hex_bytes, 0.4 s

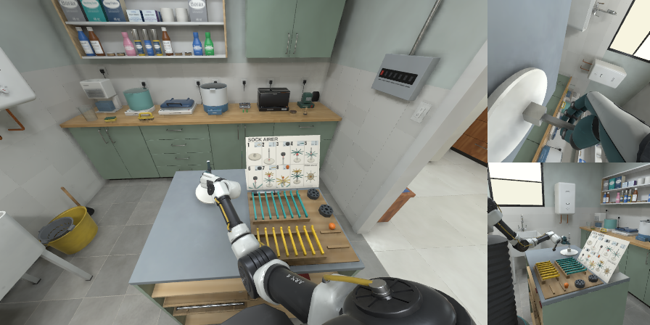R -177 582 637, -8 38 92, -100 -3 -8, 8, tips 15 34 124, 24 57 125, 6 57 125, -10 42 56, -22 42 51. Base. Camera 692, 0 60 80, 100 0 0

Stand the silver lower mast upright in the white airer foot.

80B7F8804800800800C367ED70481E8168D18158038CF81C8057F1813800800800800800800
